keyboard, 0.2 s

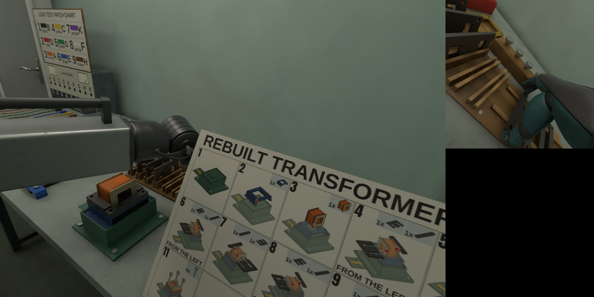R -15 377 510, 11 99 -7, 44 1 90, 93, tips 16 -5 122, 23 114 115, 4 103 123, -8 32 78, -18 32 70. Base. Camera 402, 3 42 91, 100 -8 0

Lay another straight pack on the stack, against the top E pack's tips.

-
